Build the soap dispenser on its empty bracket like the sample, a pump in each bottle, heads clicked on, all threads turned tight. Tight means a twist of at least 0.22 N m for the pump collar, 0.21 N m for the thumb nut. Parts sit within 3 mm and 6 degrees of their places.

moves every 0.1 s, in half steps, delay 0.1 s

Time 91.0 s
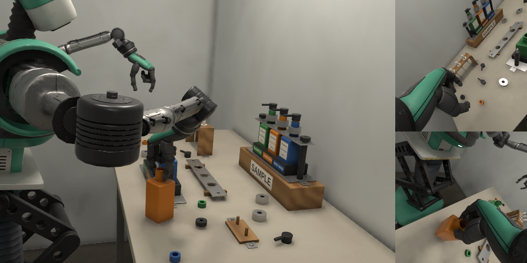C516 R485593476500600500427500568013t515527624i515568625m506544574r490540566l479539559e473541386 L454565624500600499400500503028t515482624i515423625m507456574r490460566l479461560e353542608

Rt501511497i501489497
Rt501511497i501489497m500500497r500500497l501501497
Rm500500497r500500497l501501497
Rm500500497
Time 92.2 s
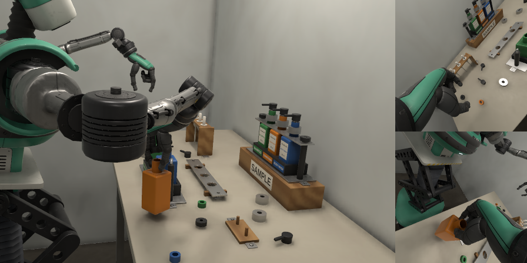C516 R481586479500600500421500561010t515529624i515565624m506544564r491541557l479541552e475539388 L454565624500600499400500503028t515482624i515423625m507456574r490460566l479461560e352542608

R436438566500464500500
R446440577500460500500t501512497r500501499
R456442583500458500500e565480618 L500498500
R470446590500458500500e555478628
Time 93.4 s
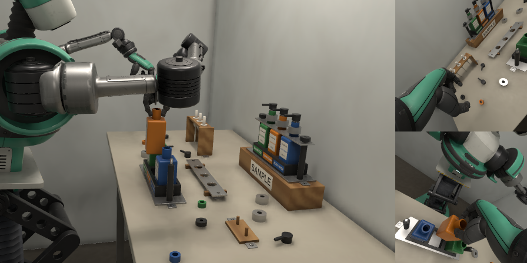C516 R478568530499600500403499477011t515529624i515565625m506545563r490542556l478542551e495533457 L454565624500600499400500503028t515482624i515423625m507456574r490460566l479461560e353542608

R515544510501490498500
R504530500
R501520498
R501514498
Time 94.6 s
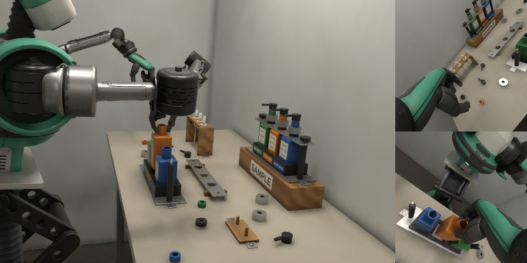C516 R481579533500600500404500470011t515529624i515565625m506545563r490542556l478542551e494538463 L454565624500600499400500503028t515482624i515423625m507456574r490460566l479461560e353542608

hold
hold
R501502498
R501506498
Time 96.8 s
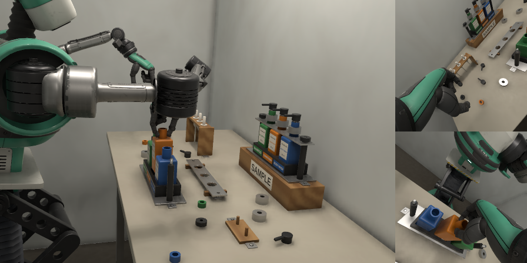C516 R481582532501600501404501471010t515530624i515565624m506545563r490542556l478542551e494539462 L454565624500600499400500503028t515482624i515423625m507456574r490460566l479461560e353542608

R500494500
hold
hold
hold
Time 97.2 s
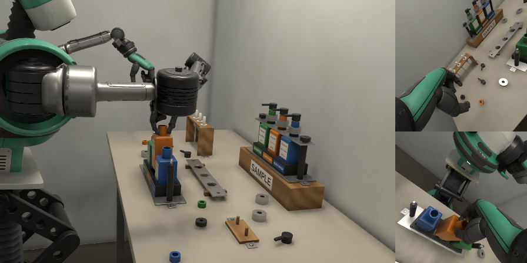C516 R481580532501600501404501471010t515530624i515565624m506545563r490542556l478542551e494539462 L454565624500600499400500503028t515482624i515423625m507456574r490460566l479461560e353542608

hold
hold
hold
hold
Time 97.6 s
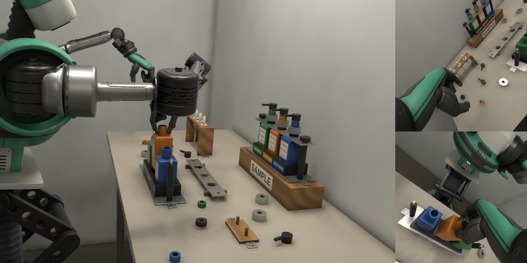C516 R481580532501600501404501470010t515530624i515565624m506545563r490542556l478542551e494539462 L454565624500600499400500503028t515482624i515423625m507456574r490460566l479461560e353542608

hold
hold
R498502499502502501500
R499504497503502502500
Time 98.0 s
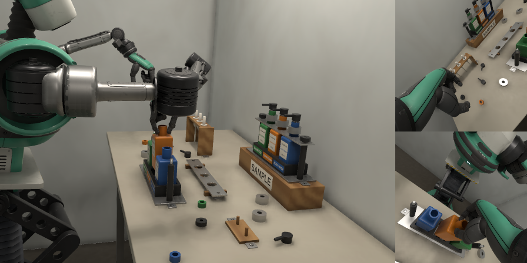C516 R481580532501600501404501470010t515530624i515565624m506545563r490542556l478542551e494539462 L454565624500600499400500503028t515482624i515423625m507456574r490460566l479461560e353542608

R500506496505500503500
R500506496
R500506496503502502500
R499508497503502502500
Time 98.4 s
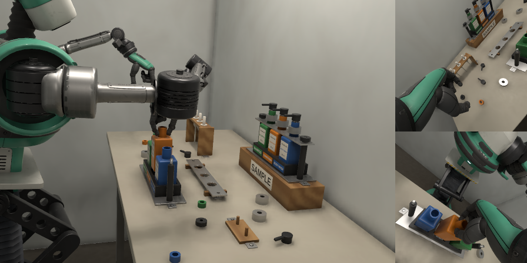C516 R481582532499600503404500471010t515530624i515565624m506545563r490542556l478542551e494540460 L454565624500600499400500503028t515482624i515423625m507456574r490460566l479461560e353542608

R499510497
R500510500
R500512500
R500512500
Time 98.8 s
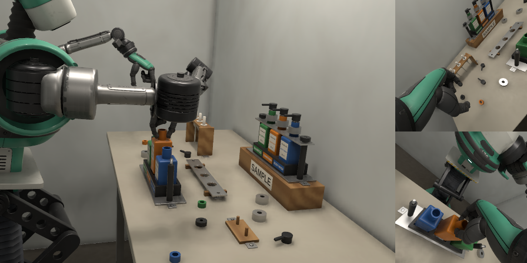C516 R481584531498600505404499472009t515530624i515565624m506545563r490542556l478542551e495541459 L454565624500600499400500503028t515482624i515423625m507456574r490460566l479461560e353542608

R501512498
hold
R501506498500500500500
Rt505511497i501493499r500501499
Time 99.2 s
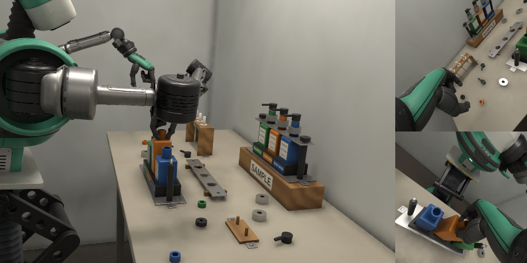C516 R481585532498600505404500472007t513531623i516562624m506545562r490542556l478542551e495542459 L454565624500600499400500503028t515482624i515423625m507456574r490460566l479461560e353542608

R498504499
R499496497e501490498
R501484498t500504499i501494498
R500476500t499502500
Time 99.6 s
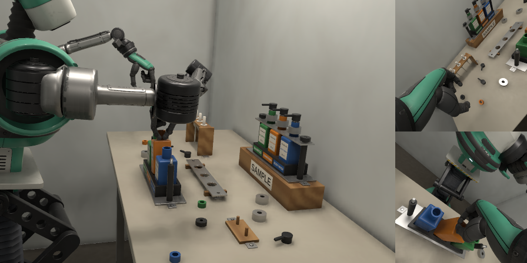C516 R481584531498600505404500472000t517542621i517556623m506545562r490543556l478542551e495540459 L454565624500600499400500503028t515482624i515423625m507456574r490460566l479461560e353542608

R500478500i500496499
R500486500t498490503i498508503m500499509r500498508l501498506
hold
Rt499491503r500498506
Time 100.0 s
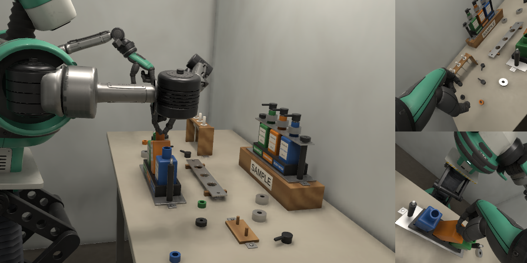C516 R481581531498600505404500472000t516540622i516555623m506544564r490542557l479541552e495539459 L454565624500600499400500503028t515482624i515423625m507456574r490460566l479461560e353542608

R500498500t500500501i500500501m500500505r500499505l500499504
R500486500t500504500i500496500
R499474502498500499500t500498500i500502500r500500502
R495472516486500496500t500490500i500509500
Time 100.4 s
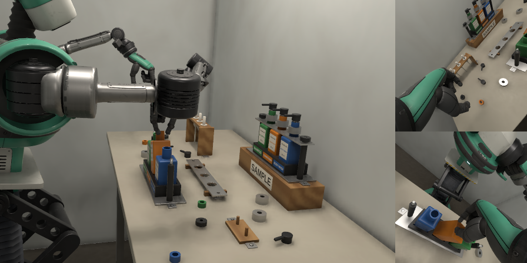C516 R481580531498600505404500472003t515534624i515561626m507543573r490540566l479539559e495539459 L454565624500600499400500503028t515482624i515423625m507456574r490460566l479461560e353542608

R487480535472500492500t500484500i499515500e472466573
R482498550463500488500t500486500i499513500e454460606
R480512554459500486500e438478615
R483516541467500488500i500503500e441490593
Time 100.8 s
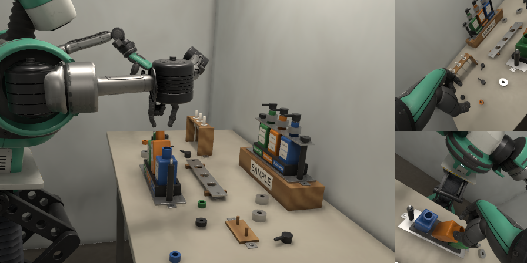C516 R480576537503599488404499472022t515521624i515573625m507543574r490540566l479539559e489533473 L454565624500600499400500503028t515482624i515423625m507456574r490460566l479461560e353542608

R490510522479500491500t500499500e456486562
R499504509e477488528
R500500500498500499500e493494507
hold
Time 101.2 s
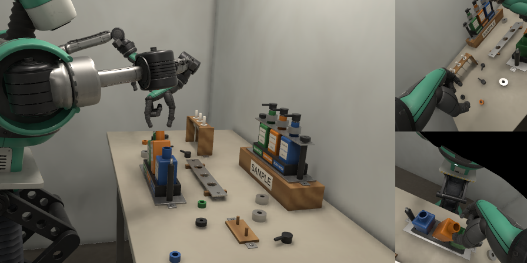C516 R478578543509595471404501472027t515517624i515576625m507543574r490540566l479539559e479530487 L454565624500600499400500503028t515482624i515423625m507456574r490460566l479461560e353542608

hold
R499500502
hold
hold
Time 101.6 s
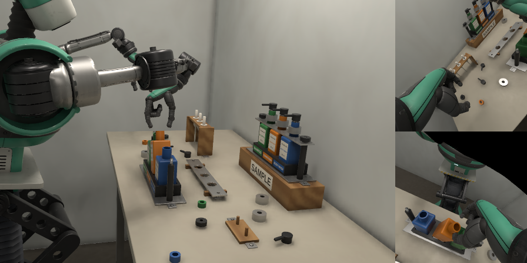C516 R478578543509595470404500472027t515517624i515576625m507543574r490540566l479539559e479530487 L454565624500600499400500503028t515482624i515423625m507456574r490460566l479461560e353542608

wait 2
R500508496
R503516492
R505524489
R504528491500498500500e510526492
